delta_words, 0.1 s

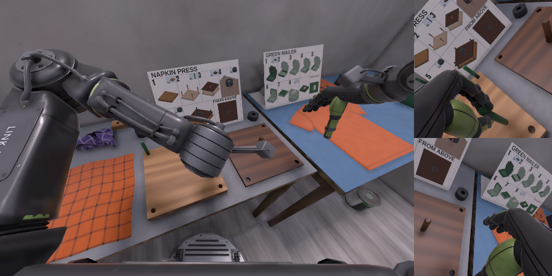R 331 275 319, -1 100 0, 1 0 100, 96, tips 15 -12 123, 21 106 124, 4 106 125, -13 107 122, -28 104 102. L 12 359 231, 0 100 1, 2 1 -100, 4, tips 15 -35 124, 24 -53 125, 6 -57 125, -10 -43 56, -22 -42 51. Base. Head 0 48. Camera 502, 0 74 67, 100 0 0

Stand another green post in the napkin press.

R right 0 tipaway 0 L right 25 up 1 near 21 cw 1 close 4t500488497i498506497m500507497r500500500l501501501 B500500500
